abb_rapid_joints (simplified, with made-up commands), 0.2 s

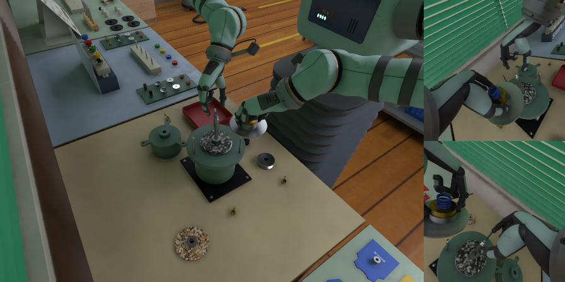R joints 77 46 -77 112 67 -71 109, 465 -7 262, -5 29 -96, 98 18 0, 23, tips 13 15 104, 13 64 105, 5 37 62. L joints 80 67 -84 123 70 -49 89, 433 93 277, -10 -31 -95, -94 34 -1, 22, tips 15 -16 104, 14 -63 105, 5 -38 53. Torso joints 355. Base. Camera 761 422 686, -38 -57 -73, -84 54 2
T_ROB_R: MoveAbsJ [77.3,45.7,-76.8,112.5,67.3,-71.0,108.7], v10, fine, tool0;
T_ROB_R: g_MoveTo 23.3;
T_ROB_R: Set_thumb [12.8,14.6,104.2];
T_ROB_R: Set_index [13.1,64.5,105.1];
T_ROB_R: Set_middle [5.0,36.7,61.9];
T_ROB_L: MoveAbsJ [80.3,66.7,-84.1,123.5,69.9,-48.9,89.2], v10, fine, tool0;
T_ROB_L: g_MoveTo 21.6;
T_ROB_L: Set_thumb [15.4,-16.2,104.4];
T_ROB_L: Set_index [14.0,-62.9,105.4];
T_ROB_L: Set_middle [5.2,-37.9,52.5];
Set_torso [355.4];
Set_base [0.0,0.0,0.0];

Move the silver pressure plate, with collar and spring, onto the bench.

T_ROB_R: MoveAbsJ [77.9,45.0,-76.4,112.6,68.2,-71.7,109.9], v60, fine, tool0;
T_ROB_R: g_MoveTo 25.5;
T_ROB_R: Set_thumb [12.7,13.0,104.2];
T_ROB_R: Set_index [13.0,65.7,105.1];
T_ROB_R: Set_middle [5.0,36.7,62.7];
T_ROB_L: MoveAbsJ [74.0,71.9,-85.5,125.3,63.8,-43.4,85.6], v300, fine, tool0;
T_ROB_L: g_MoveTo 6.1;
T_ROB_L: Set_thumb [16.4,-45.2,94.4];
T_ROB_L: Set_index [16.9,-32.7,94.2];
T_ROB_L: Set_middle [5.2,-38.0,52.4];
